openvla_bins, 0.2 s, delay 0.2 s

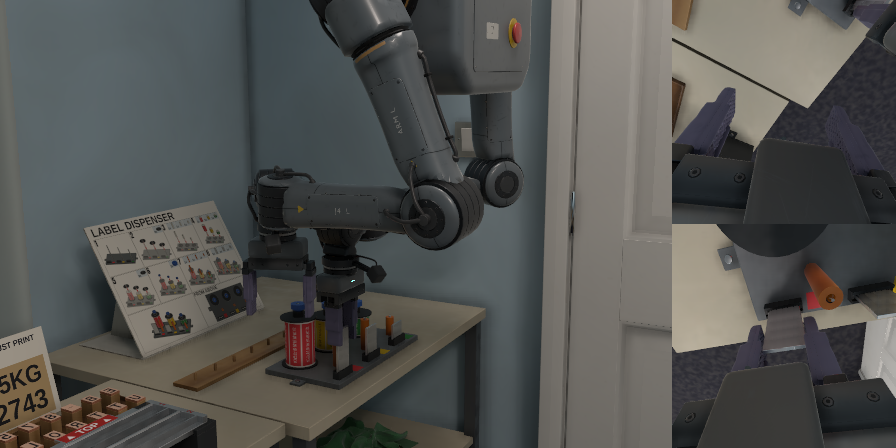R 11 208 1503, 2 98 18, 53 -16 83, 39. L -97 146 1396, 2 98 18, 98 2 -20, 94. Base. Camera 1347, -2 -98 -18

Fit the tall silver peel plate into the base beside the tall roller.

128 128 128 128 128 128 142 128 128 128 128 128 128 254 128 128 128
